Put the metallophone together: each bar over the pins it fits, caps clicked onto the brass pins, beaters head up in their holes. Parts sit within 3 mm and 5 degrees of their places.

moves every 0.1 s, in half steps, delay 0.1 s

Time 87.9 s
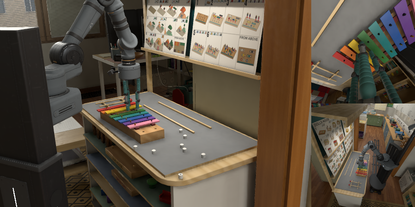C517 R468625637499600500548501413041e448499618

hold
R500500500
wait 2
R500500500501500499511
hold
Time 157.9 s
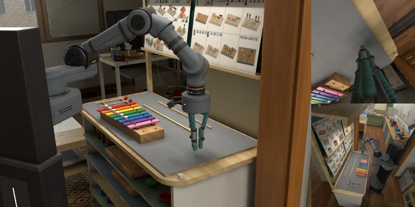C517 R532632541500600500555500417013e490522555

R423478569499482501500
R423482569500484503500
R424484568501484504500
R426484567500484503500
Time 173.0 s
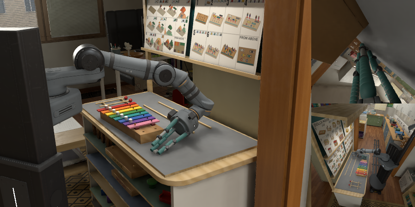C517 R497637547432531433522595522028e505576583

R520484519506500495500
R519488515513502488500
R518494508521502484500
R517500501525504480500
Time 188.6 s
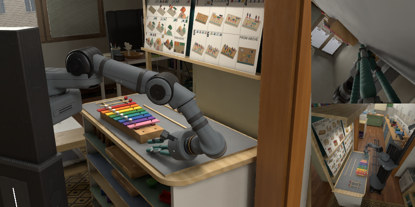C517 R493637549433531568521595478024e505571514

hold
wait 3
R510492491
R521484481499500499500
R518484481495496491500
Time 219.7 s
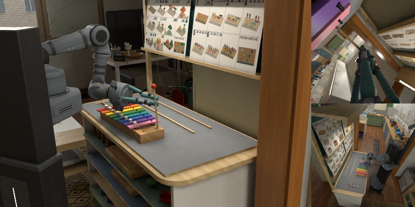C517 R496604584586507449552497586014e437540625

R499502501500498500500
R499506501
R500508500
R501508501
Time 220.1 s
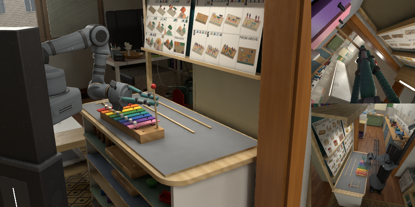C517 R496604584586507449551497586014e437540625

R500500500
R501500501
hold
hold
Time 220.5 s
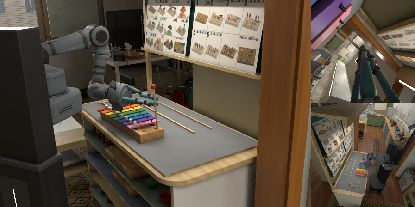C517 R496604584586507449551497586014e437541625

hold
hold
R500494500
R501488499501500501500
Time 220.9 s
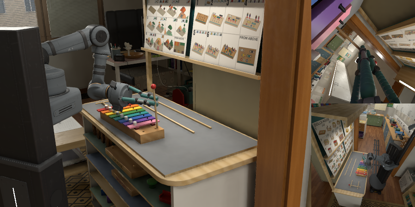C517 R496604584586507449551497586014e437541625

R500490497
R502496496
R501498499
hold
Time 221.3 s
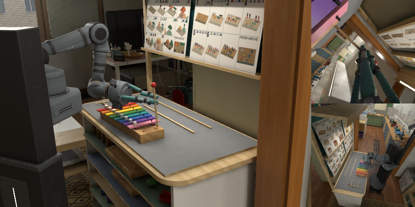C517 R496602584586508449551497586014e437538624

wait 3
R501502499
R501504499
R501506499
R500510500
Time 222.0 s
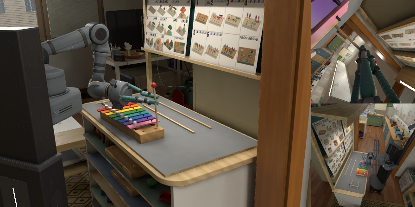C517 R496603584586508449551497586014e437539624

R500512500
R500512500
R500500500500500500500
hold
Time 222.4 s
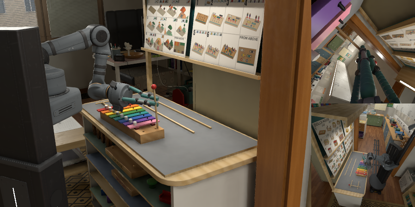C517 R496604584586507449551496586014e437541625

hold
hold
hold
hold
R500500500501500501500
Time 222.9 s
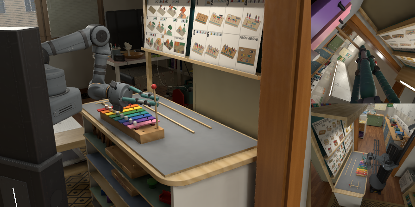C517 R496604584586507449551497586014e437540625

R500498500
R500494500
R497496500500500503500
R496498501500500506500
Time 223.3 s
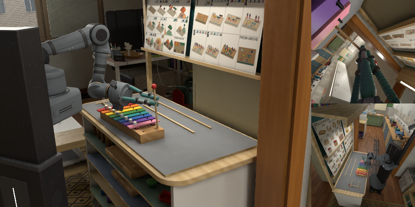C517 R496603584586508449551497586014e437538624

R496498501500500506500
R496498501500500506500
hold
R499500501500500503500
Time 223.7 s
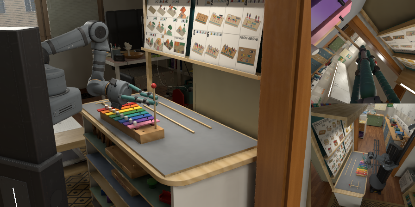C517 R495603584585512449551499586014e436536624

R500500500
hold
hold
hold
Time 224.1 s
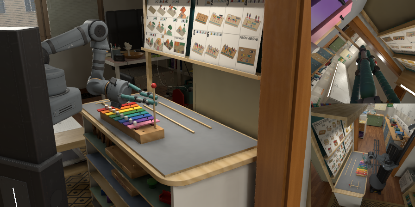C517 R495603584585513449551499586014e436535624

R501500499
R503500497
R504502496
R503506497
R500506500
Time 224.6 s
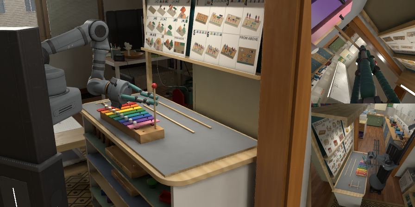C517 R496603583585513449551499586014e437535624

R499506501
R501506501
R501506501
R500508500
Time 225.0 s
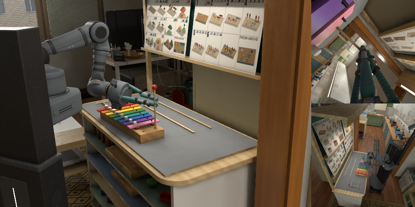C517 R496605583585513449551499586014e437537624

R499510499
R499512499
R500512500
R500512500499500499500
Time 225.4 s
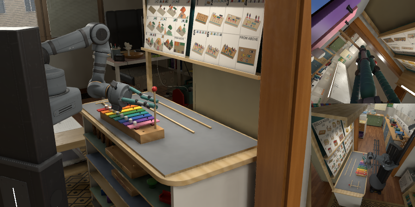C517 R496607583585513449551499586014e438539624

R500510500
R500510500
R500512500
R500512500
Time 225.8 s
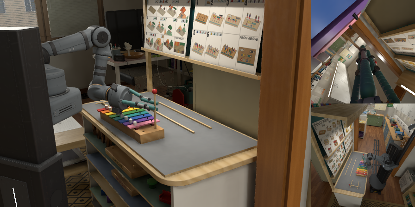C517 R496609583585512449551500586014e438543625

R500512500
R499512499
R499510499
R500510500
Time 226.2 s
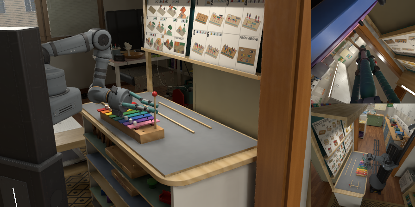C517 R496612583586512449551499586014e439545625

R500508500
hold
R500500500
hold
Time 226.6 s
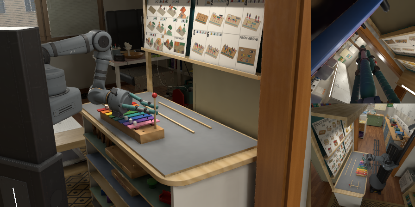C517 R496613583585511449551499586014e439546626

hold
hold
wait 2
R500500500500500500514
hold
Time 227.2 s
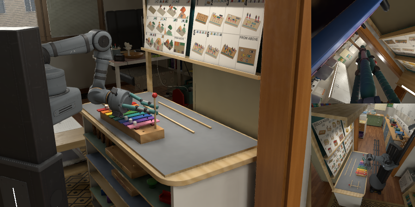C517 R496613583585512449551499586014e439546625

hold
hold
hold
hold
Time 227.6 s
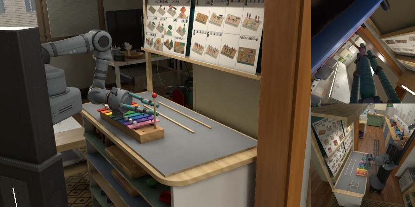C517 R496613583585512449551499586028e439546625

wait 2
R485498508
R471496518
R467498529500496508500
R471502537500492518500
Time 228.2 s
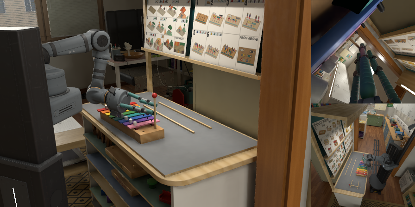C517 R492612586586512450550500586028e434544629

R476506554500486527500
R476508572501484531500
R475508589501484534500
R476510596501484534500
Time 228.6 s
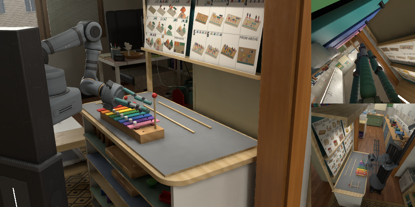C517 R486614600586530459540509591028e423530633

R478510598501484534500
R478510601502482533500
R479510605504482534500
R479510605502482536500
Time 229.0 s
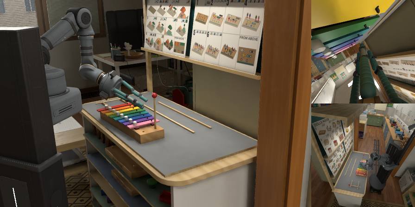C517 R481616619581549469527516595028e417521635

R479510605502482536500
R477510604504484534500
R478508601505484536500
R478508601505482536500
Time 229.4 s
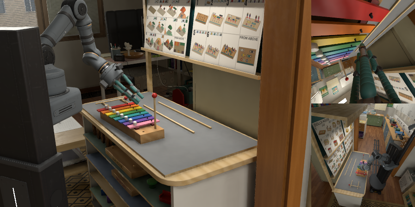C517 R475618642569569480510519598028e414512637

R478508601507482534500
R476510599507482534500
R475512595504482534500
R472512592504482534500
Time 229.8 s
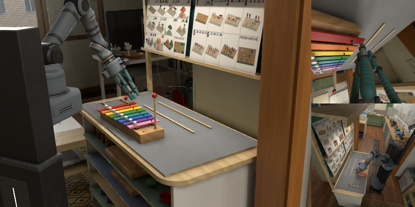C517 R468620666548587491490515598028e419510640

R471512588505482536500
R469514585505482536500
R465516580507482534500
R462518577508482536500
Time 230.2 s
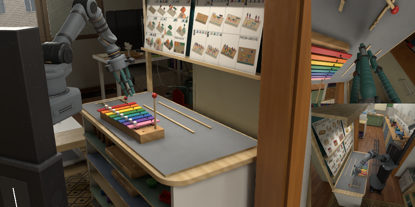C517 R462622684529596497476510597028e425513644

R461520570506482537500
R458522564505482536500
R453524558505482536500
R449526551507482534500
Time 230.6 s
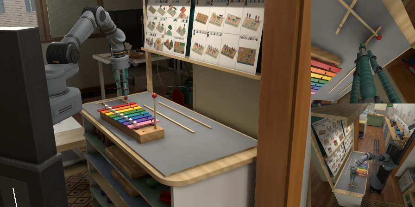C517 R451627701500600503460497592028e434527650

R454526539508484530500
R462522526506488524500
R475514514503494516500
R485510508501496510500
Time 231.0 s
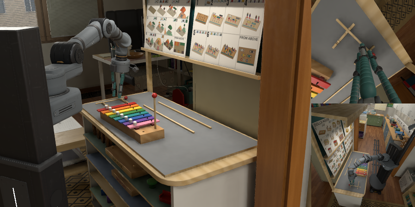C517 R441631709480598506452485586028e438538653

hold
R501502501501500501500
hold
hold
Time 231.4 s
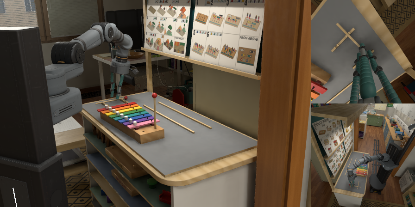C517 R440632710477597506451483586028e439540653

hold
R499502499
R497502500500502500500
R497504500
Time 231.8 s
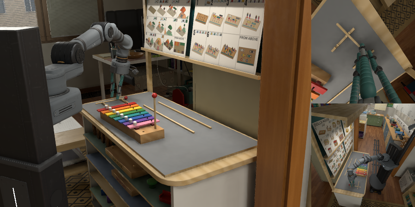C517 R440632710477597506452483586028e438540653

R497506500
R497508500
R499510501
R499510501
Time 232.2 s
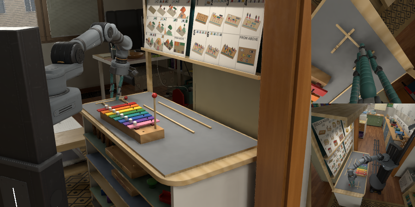C517 R440634710477597506452483586028e438540653

R499508501
R497508500
R497510500
R497510500
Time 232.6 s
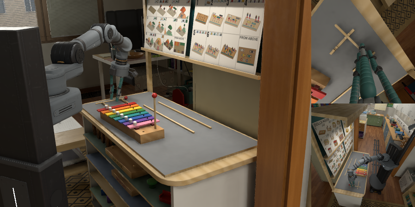C517 R439636710477597506452483586028e438542654

R499508501
R499506501
hold
hold
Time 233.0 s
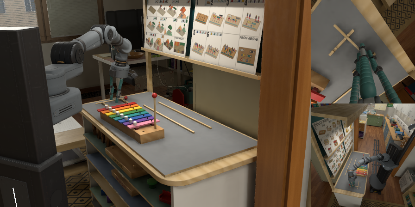C517 R439637710477597506452483586028e438543654

hold
R500500500501500499480
hold
R500500500
hold
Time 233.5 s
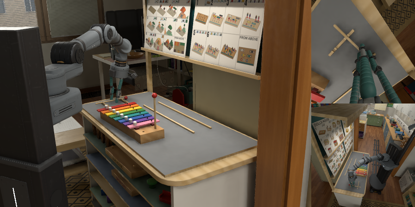C517 R439637710478597507452483586018e437542654

hold
hold
hold
hold
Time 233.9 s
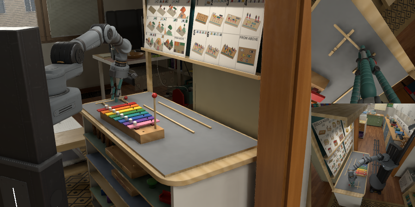C517 R439637710478597507452483586014e437542654

hold
hold
R503488497499502499500
R507476496497504497500
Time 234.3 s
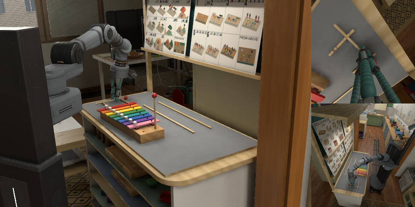C517 R439636710478597507453483586013e437541654

R511472488495508488500
R514472477492512483500
R518468460489514475500
R525464448486516472500
